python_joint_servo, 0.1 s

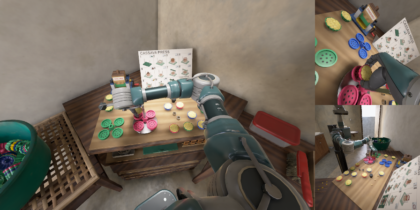R joints 83 39 -90 114 -133 102 -92, 527 -124 91, -8 -20 -98, 94 -35 0, 48, tips 15 15 124, 24 77 125, 7 78 125, -10 42 56, -22 42 51. Torso joints 681. Base. Head -28 46. Camera 125 -41 553, 61 -32 -72, -47 -88 0
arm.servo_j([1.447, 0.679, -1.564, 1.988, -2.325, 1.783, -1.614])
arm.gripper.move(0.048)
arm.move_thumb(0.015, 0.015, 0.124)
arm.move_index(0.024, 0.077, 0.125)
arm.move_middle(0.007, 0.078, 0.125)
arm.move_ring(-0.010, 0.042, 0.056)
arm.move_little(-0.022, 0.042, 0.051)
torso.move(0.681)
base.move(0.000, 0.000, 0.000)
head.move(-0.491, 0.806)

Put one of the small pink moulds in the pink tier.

arm.servo_j([1.438, 0.677, -1.570, 1.982, -2.336, 1.774, -1.611])
arm.gripper.move(0.033)
arm.move_thumb(0.015, 0.030, 0.122)
arm.move_index(0.023, 0.069, 0.124)
arm.move_middle(0.006, 0.070, 0.123)
arm.move_ring(-0.010, 0.042, 0.057)
arm.move_little(-0.022, 0.041, 0.052)
head.move(-0.490, 0.806)
